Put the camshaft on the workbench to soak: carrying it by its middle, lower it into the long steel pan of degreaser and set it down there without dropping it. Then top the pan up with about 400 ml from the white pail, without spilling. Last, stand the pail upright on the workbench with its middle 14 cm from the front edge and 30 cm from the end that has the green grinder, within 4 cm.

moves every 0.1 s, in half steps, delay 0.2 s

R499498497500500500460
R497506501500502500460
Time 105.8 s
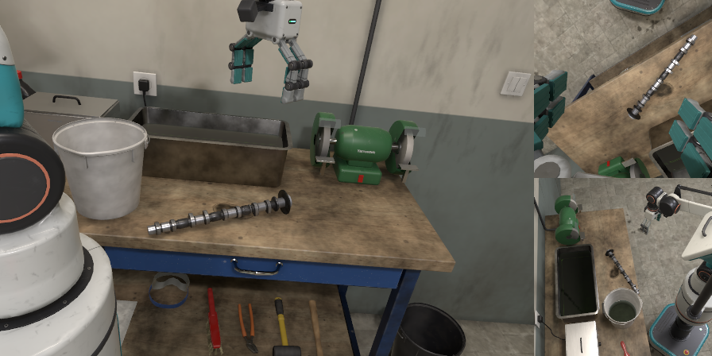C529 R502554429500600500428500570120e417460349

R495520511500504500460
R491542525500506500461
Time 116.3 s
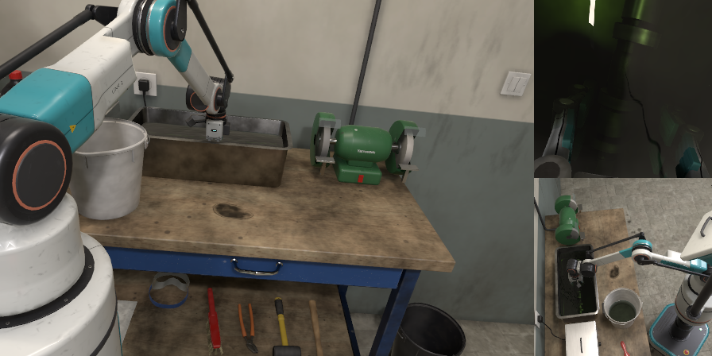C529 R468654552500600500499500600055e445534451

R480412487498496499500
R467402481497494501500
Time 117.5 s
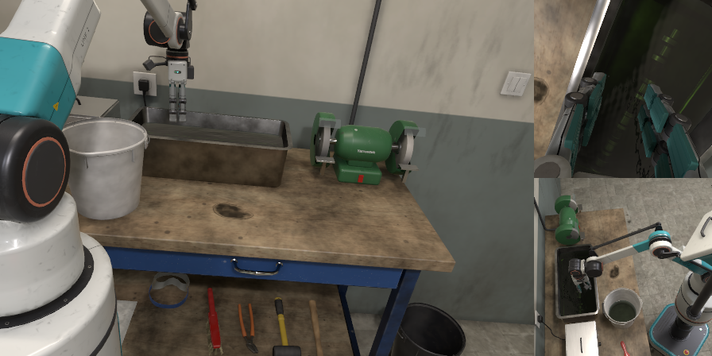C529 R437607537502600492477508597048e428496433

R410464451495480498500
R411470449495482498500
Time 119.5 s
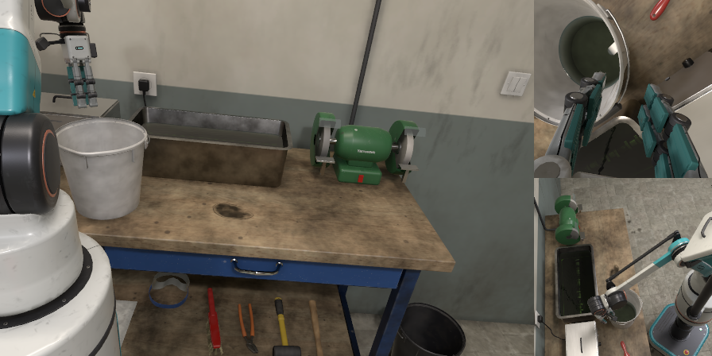C529 R383595508513598482443522579048e405481415

hold
hold
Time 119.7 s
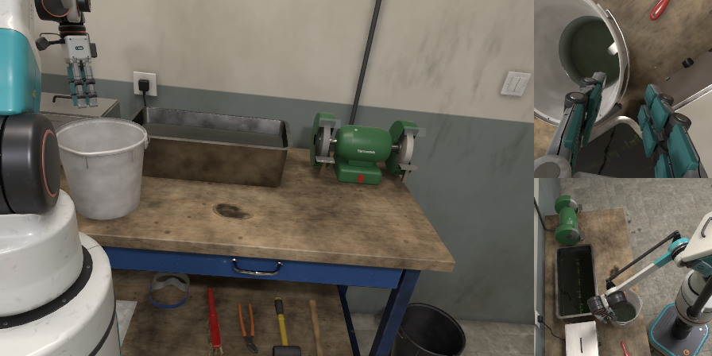C529 R383595508513598482443522579048e405481415

hold
hold
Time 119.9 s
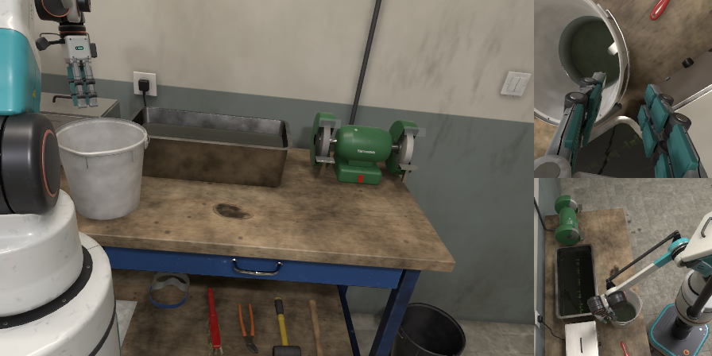C529 R383595508513598482443522579048e405481415

R506508492
R511522485501500503500
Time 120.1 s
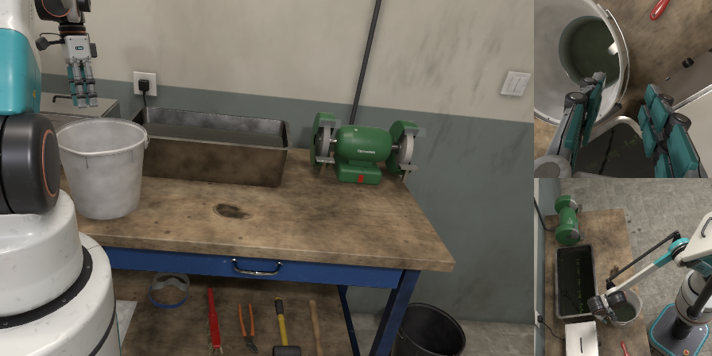C529 R383595508513598482443522579048e405481415

R512546483505500504500
R511568485506500505500
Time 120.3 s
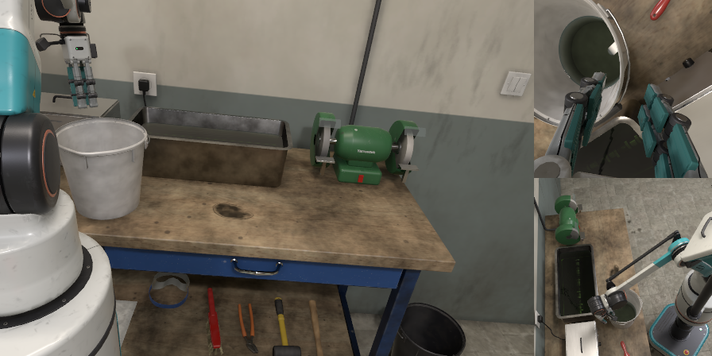C529 R384596507513598482443522579048e405481415

R508578488506500505500
R505580489508500506500
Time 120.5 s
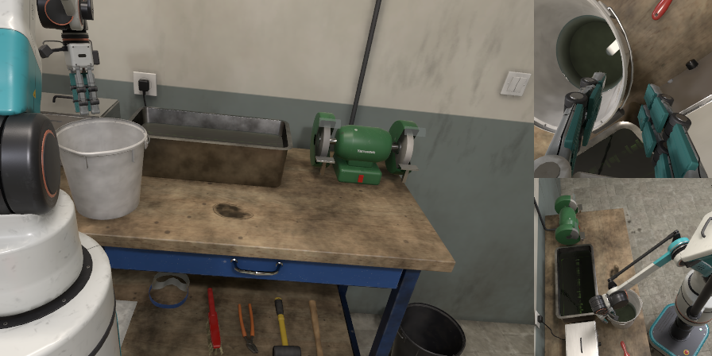C529 R385601506512598484442520579048e405482416

R505574489
R505564489
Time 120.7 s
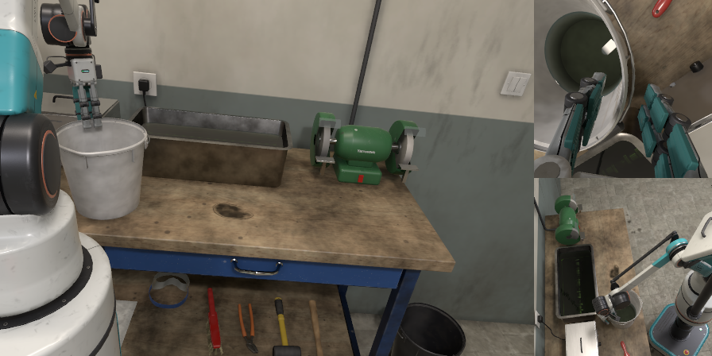C529 R386610505510599486442517580048e405484418

R507550490502500501500
R507538490
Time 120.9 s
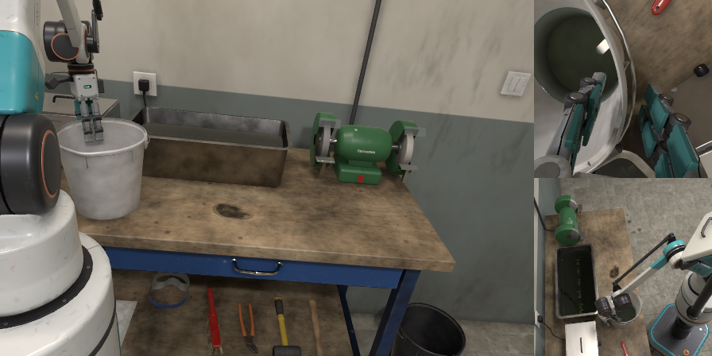C529 R387619504508599489442514580048e405486421

R506526487
R505518489
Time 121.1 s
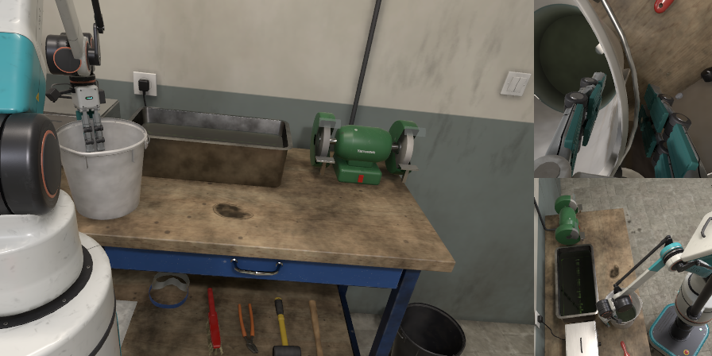C529 R387625503508599489442513580048e404489424

R503510493
hold
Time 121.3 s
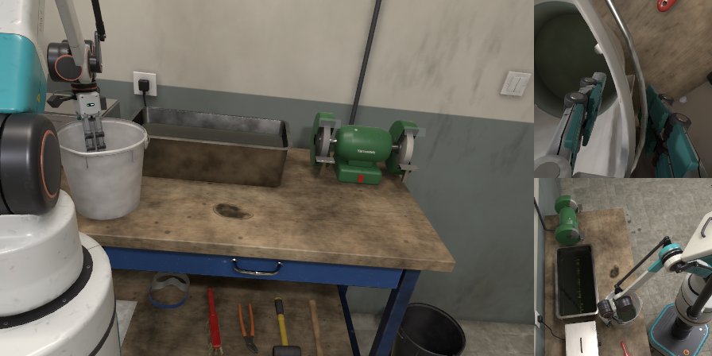C529 R388629502508599490442513580048e404490425

hold
R501496498500500500460
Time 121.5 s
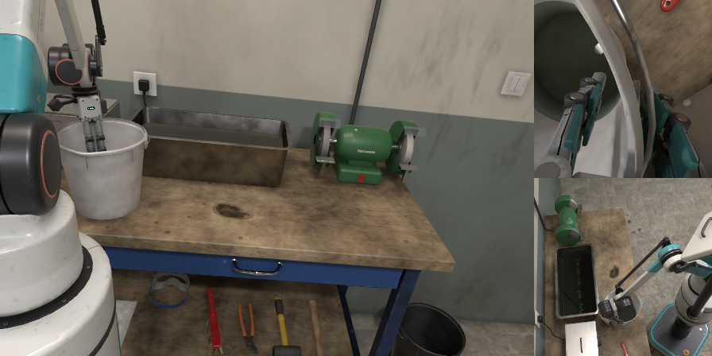C529 R388630501508599490442513580048e404491426

R501496498500500500460
R499496497500500500460
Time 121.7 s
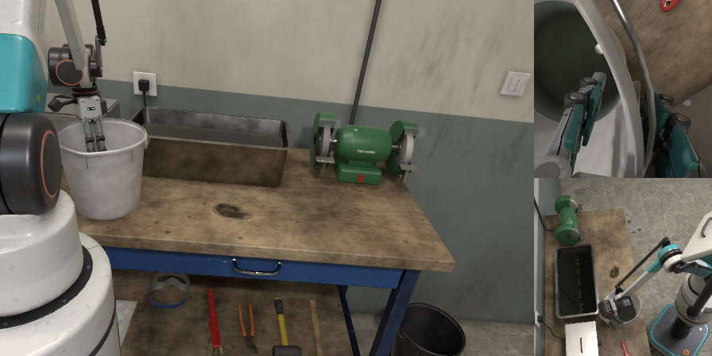C529 R388630501508599489442513580048e404491426

R500496496500500500460
R500496496500500500473
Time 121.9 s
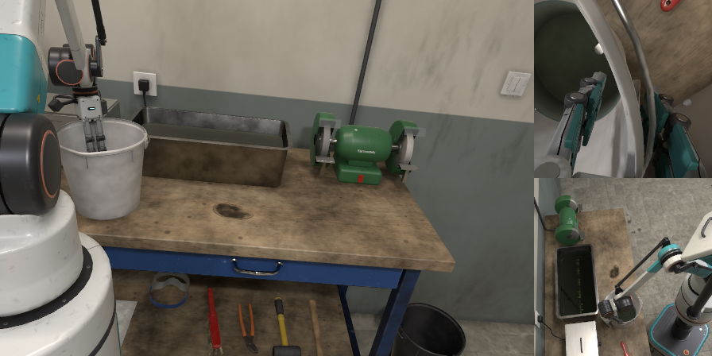C529 R388630502508599489442513580045e404491426

hold
hold
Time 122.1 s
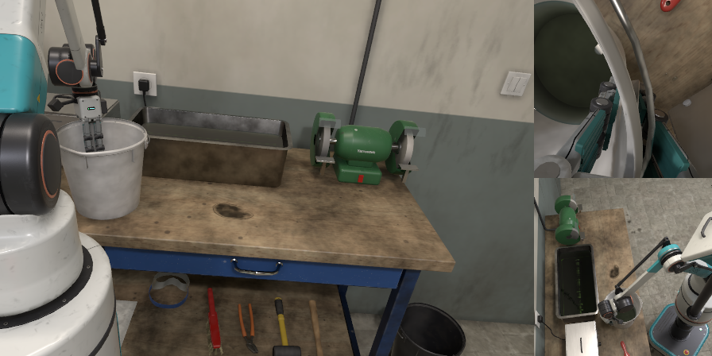C529 R388630502508599489442513580007e404491426

hold
hold
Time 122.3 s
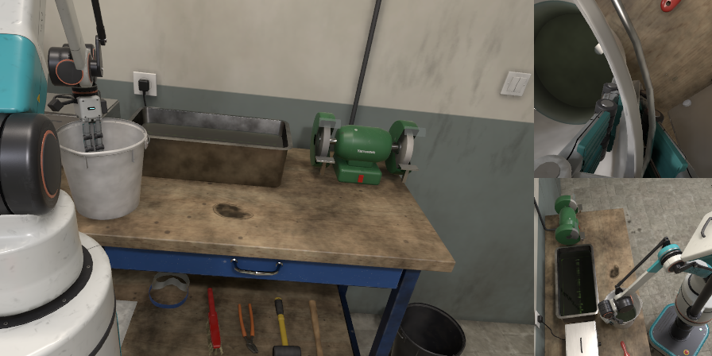C529 R388630502508599489441513580006e404491426

hold
hold
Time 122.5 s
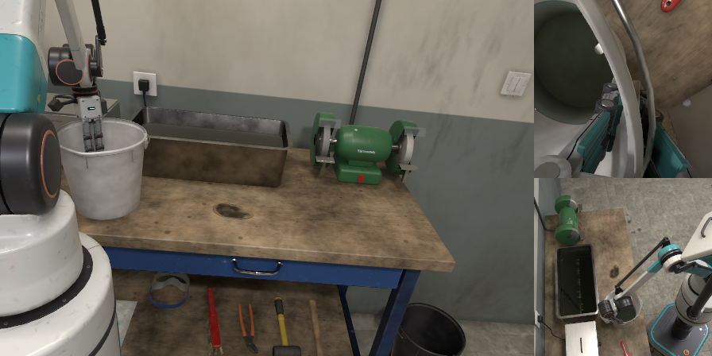C529 R388630502508599489441513580006e404491426

hold
hold
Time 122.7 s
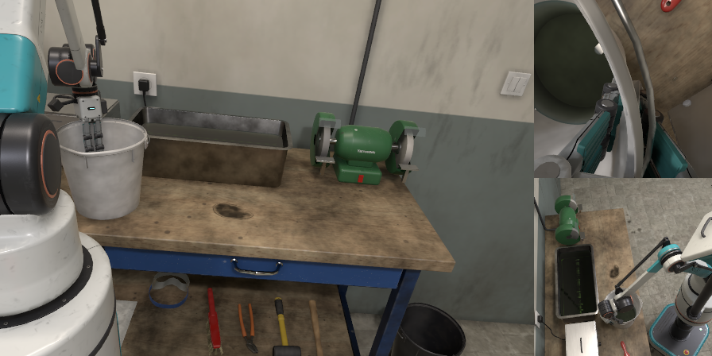C529 R388630502508599489441513580006e404491426

R502496496
R502494495502500501500
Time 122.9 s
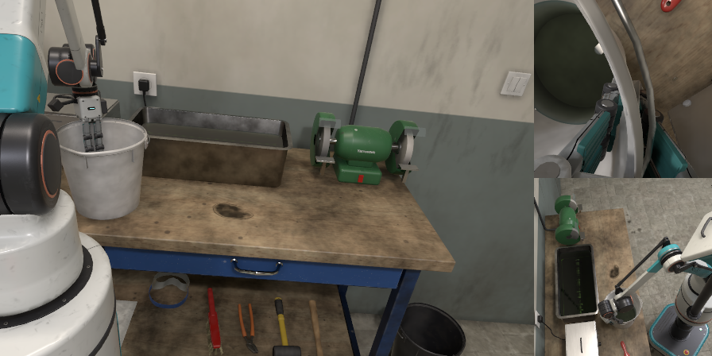C529 R388630502508599489441513580006e404491426

R507488490505496502500
R511480485508494506500
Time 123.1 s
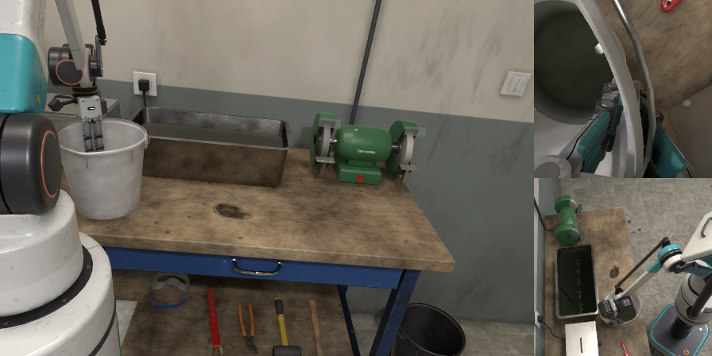C529 R388630502508599489441513580006e404491426

R518470479513490510500
R524462476518484513500
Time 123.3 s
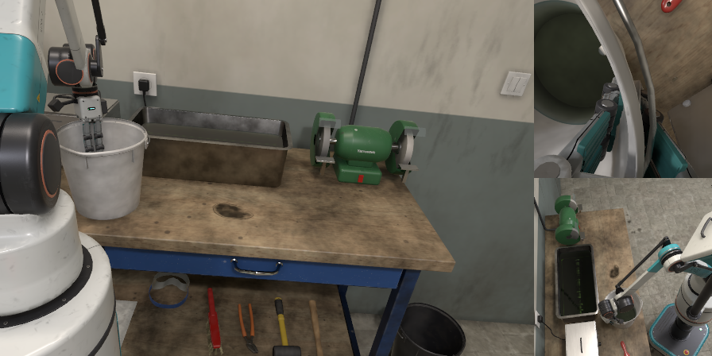C529 R388630501507599490440512579006e405490425

R531456470521480516500
R538454469523478517500
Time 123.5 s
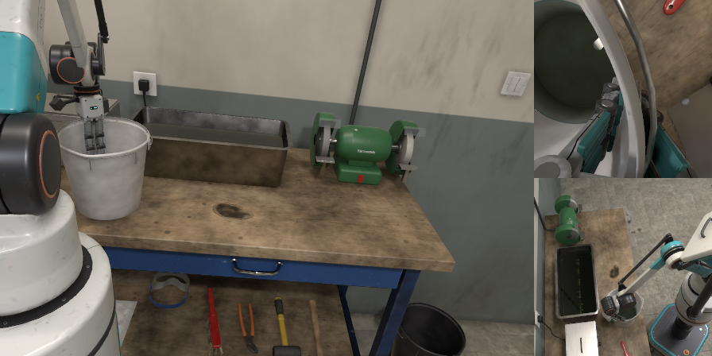C529 R390627499503600494438506578006e407486421

R547452473523476517500
R554452476522474519500
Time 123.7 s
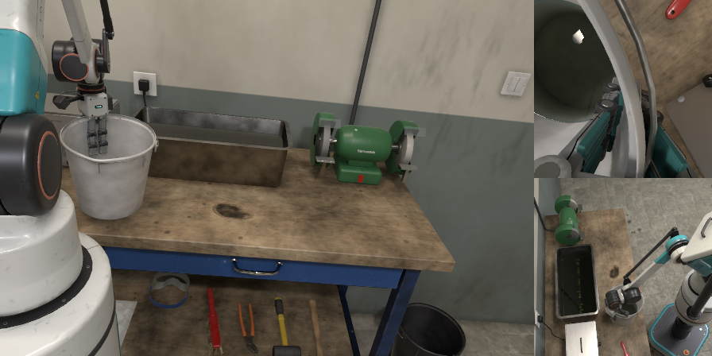C529 R393623496496600502433496574006e411481415

R565450481519472517500
R573448484517472516500
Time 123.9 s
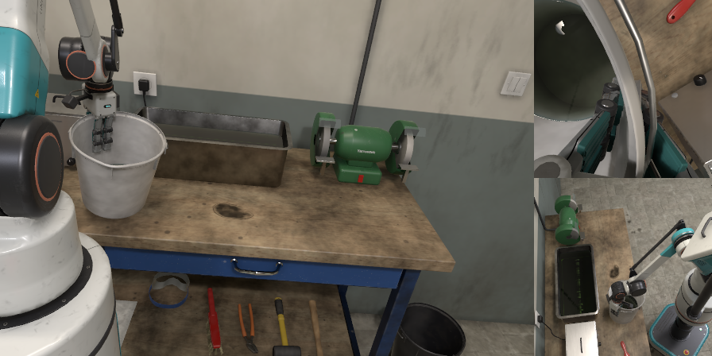C529 R398619493487599510428484567006e416476409

R581444486511474514500
R585430485508474512500
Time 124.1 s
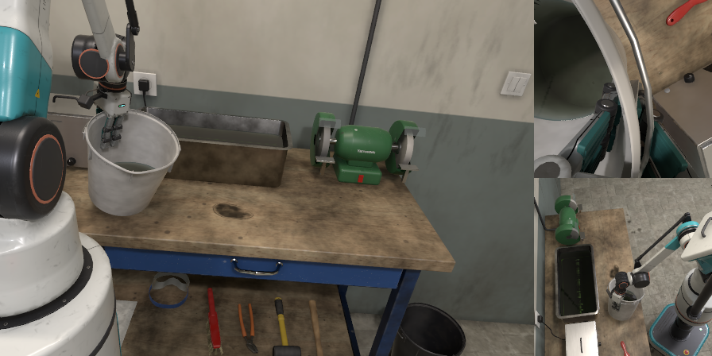C529 R405614491477596516423472558006e421472404

R588424489506474511500
R585426490505476509500
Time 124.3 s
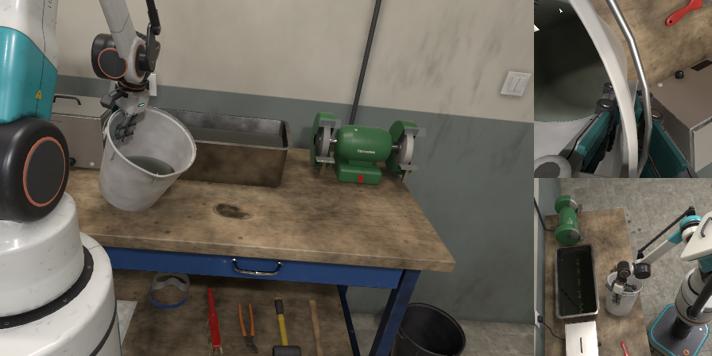C529 R413609490467592519421462547007e427470399

R577426495504478506500
R568420500503478503500
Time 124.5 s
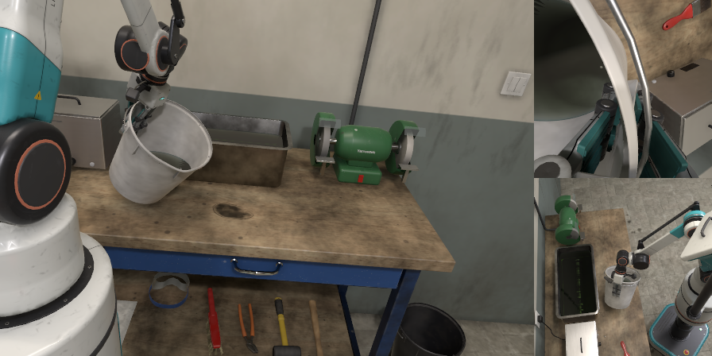C529 R423602489458589518419454537007e432469395

R554414506502480501500
R540412518500482500500
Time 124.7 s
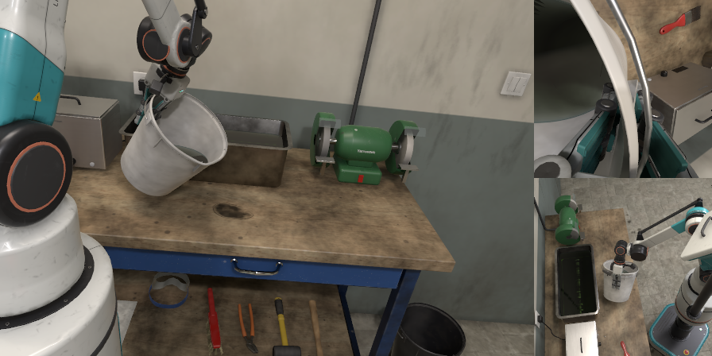C529 R430597489454587517418451531007e435468393

R521414531501484498500
R506420544500486496500
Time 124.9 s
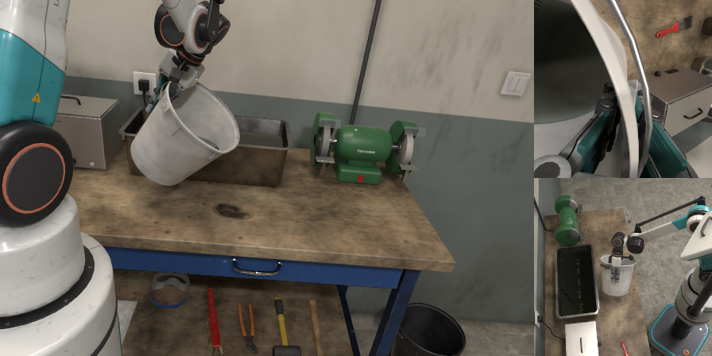C529 R438586490450585513417448521006e436467390

R493426560500488496500
R483434573501490498500
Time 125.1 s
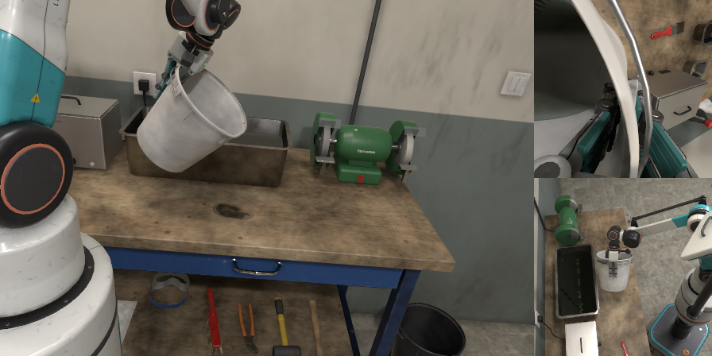C529 R441578494448585509416447516006e436467390

R476448583502490501500
R473462591502492501500
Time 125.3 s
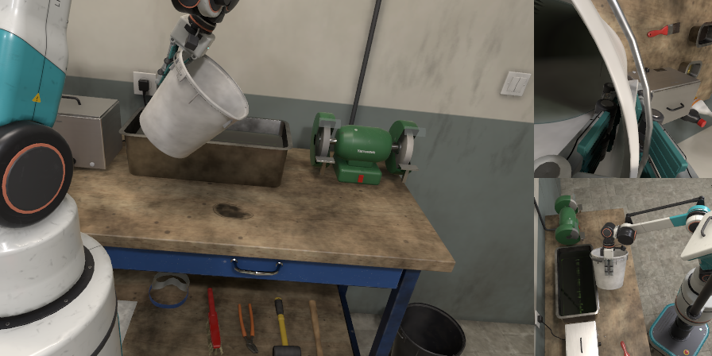C529 R441570500449586506415448512006e436468393

R471472594502492501500
R470478596503494503500
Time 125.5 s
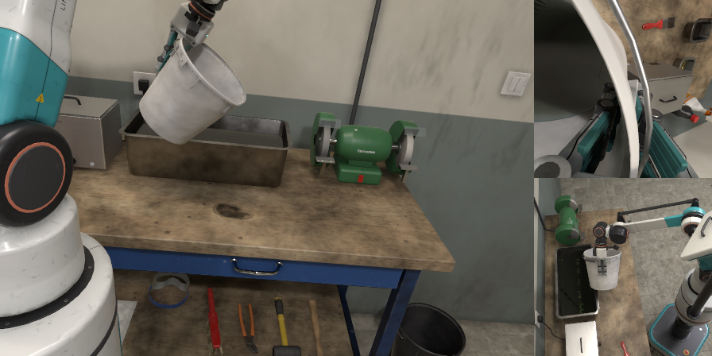C529 R438565510447585504416447508006e437471399

R469484594501494507500
R471488590501494507500
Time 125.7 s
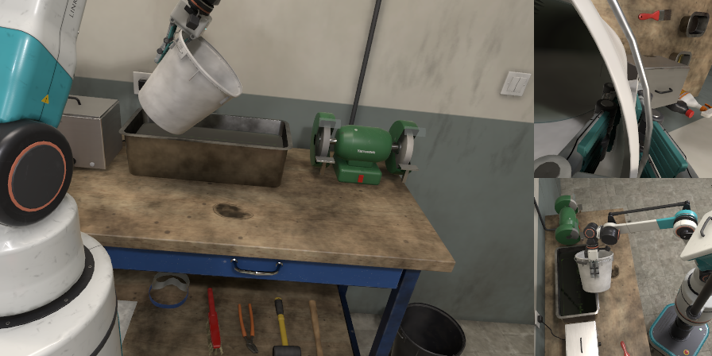C529 R434564521445584502416445505006e437476407

R476488579502496505500
R480488565503498503500
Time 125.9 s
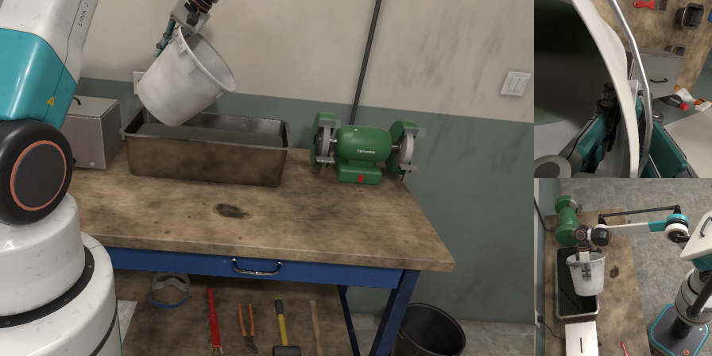C529 R431563532441581501419441503006e438482416

R485488544501498503500
R490488528501500503500
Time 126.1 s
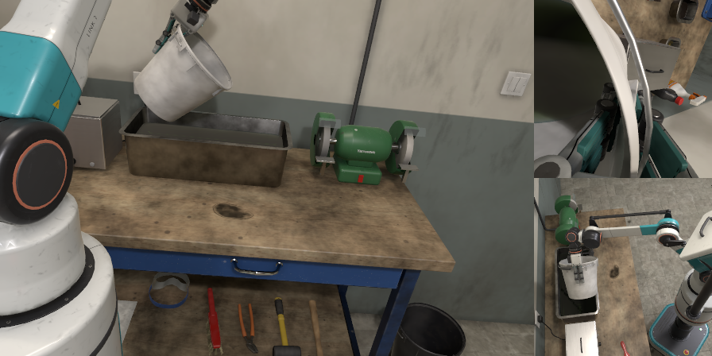C529 R428563542439579500421439501006e439489425

R498490514
R500488504502500496500
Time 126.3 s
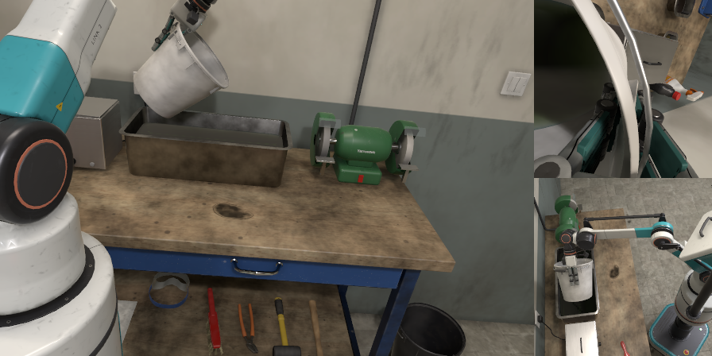C529 R425563548436577499423436500006e439495430

hold
hold
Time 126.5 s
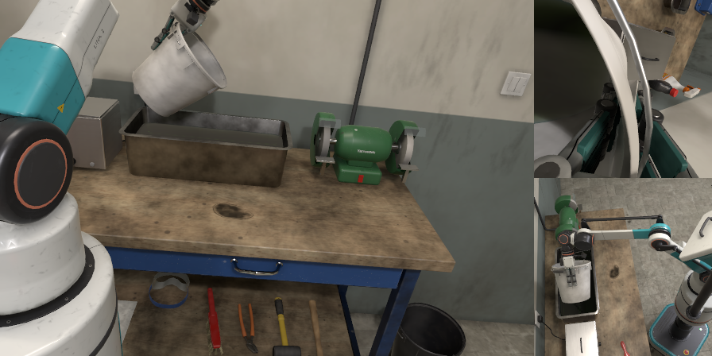C529 R425563550435576499424435500006e440497432

hold
R505490498501500494500
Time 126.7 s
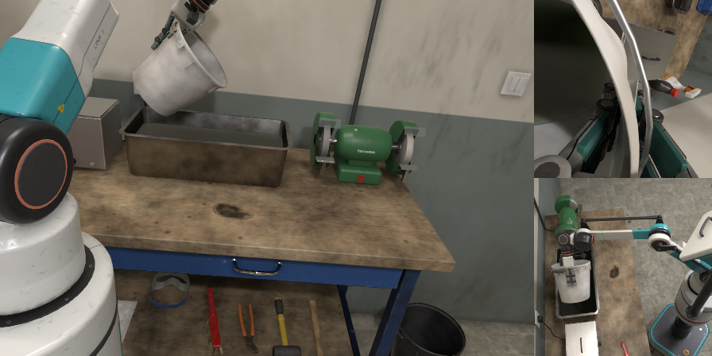C529 R425563550436577499423436499006e439497432

R503488497
hold
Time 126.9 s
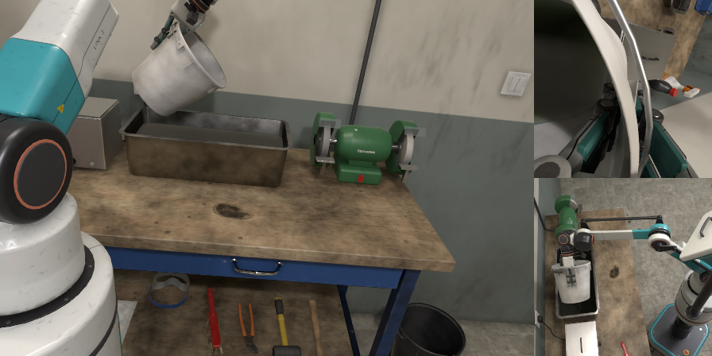C529 R424563550435576499424435500006e440497432

hold
R506488496
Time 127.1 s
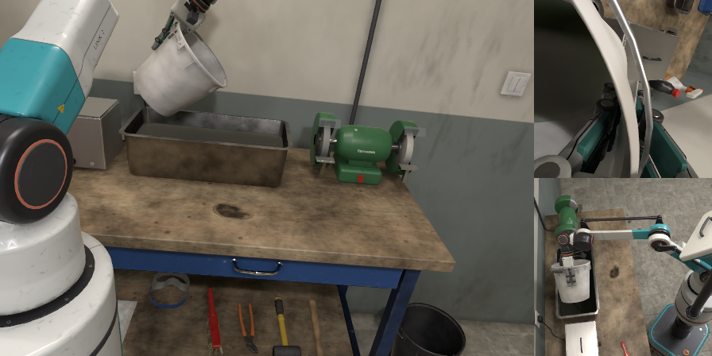C529 R425563551437577499423437499006e439497432

R508488497502500496500
R509486495502500501500
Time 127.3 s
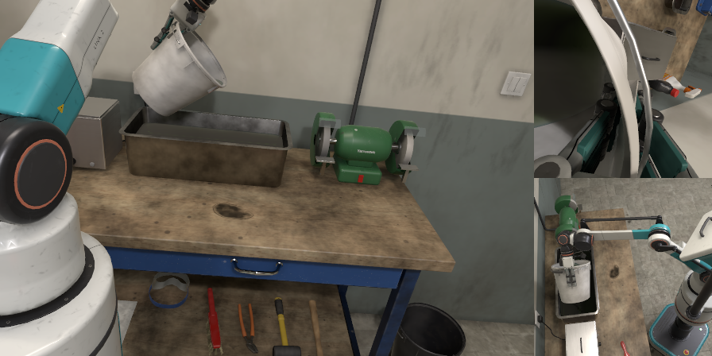C529 R424563551436576499424436500006e439497432

R509486495501500507500
R513486495500500509500
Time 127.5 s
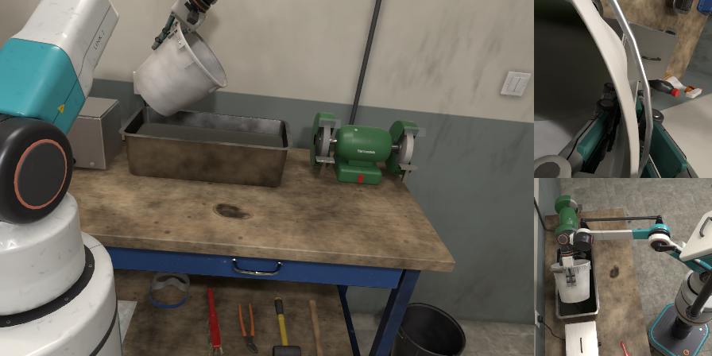C529 R425563551436577499423436499006e440497432

R517488497501500507500
R517488497501500507500
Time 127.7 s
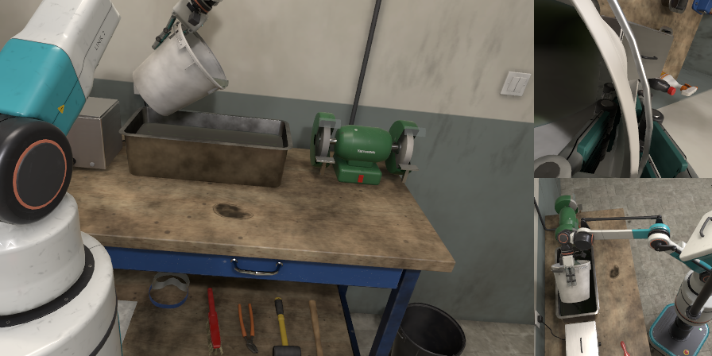C529 R425563551432574499426432499006e441498432

R516486494500500511500
R518488495499500513500
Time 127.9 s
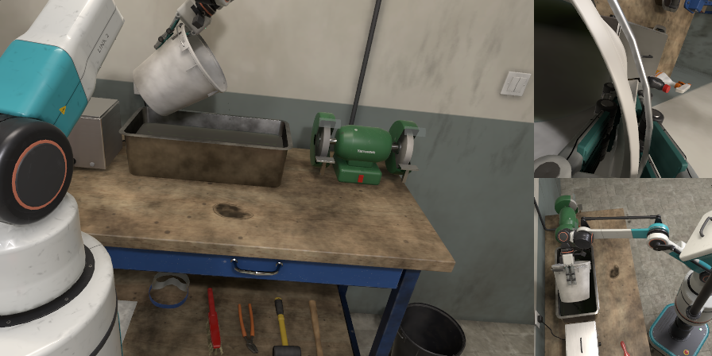C529 R427563551429571499429429499006e442499433

R519490496502500510500
R517492497502500505500
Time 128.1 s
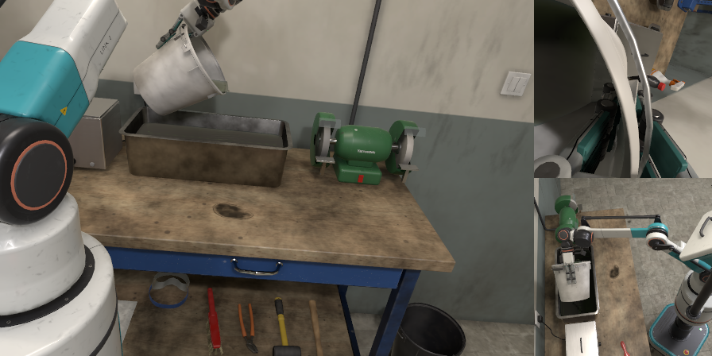C529 R428562551425566499434425500006e444501434

R513490495500500504500
R511490496500500504500
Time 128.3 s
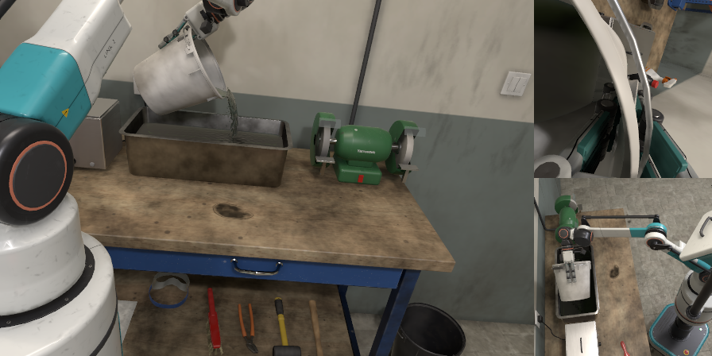C529 R430563551421562499438421500006e446503435

R508492497501500503500
hold
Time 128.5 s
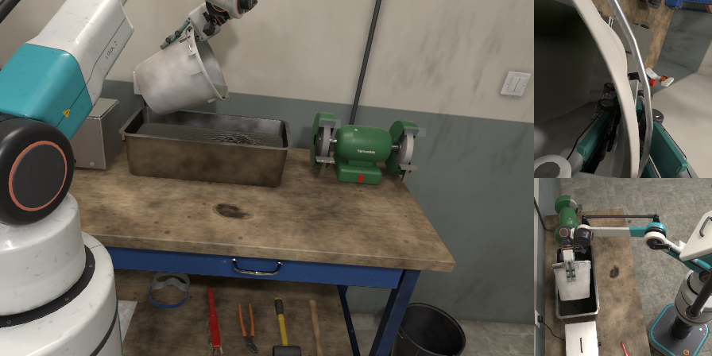C529 R432563550420560499440420500006e447504435

hold
hold
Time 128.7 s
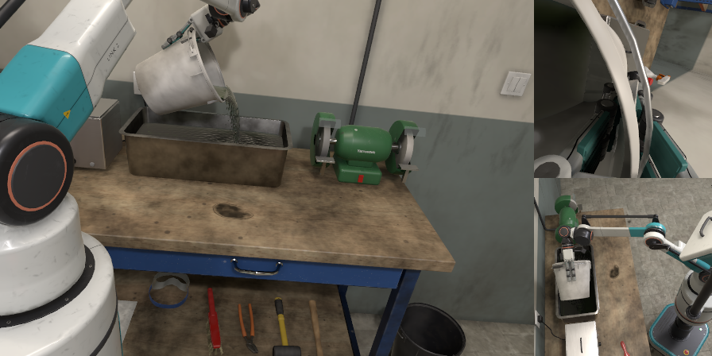C529 R432563551418558499442418500006e448505436

R502488496502500501500
hold
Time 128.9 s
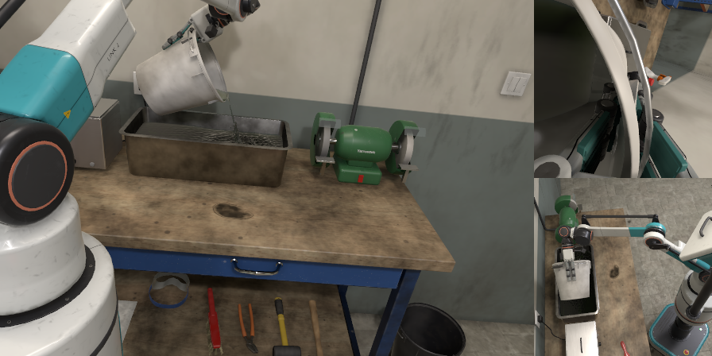C529 R432563551419559499441419500006e448505435

R504490495501500498500
hold
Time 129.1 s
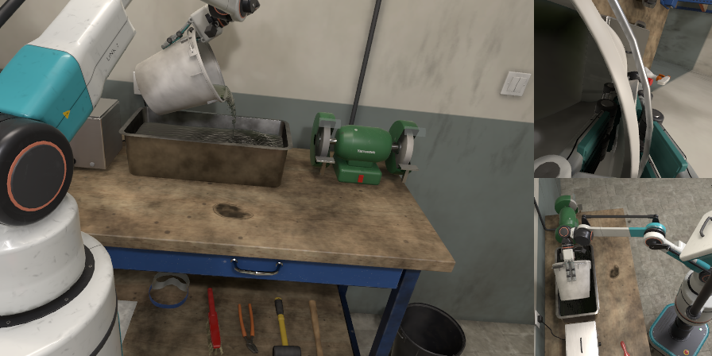C529 R432563551418557499443418499006e448505436

hold
hold
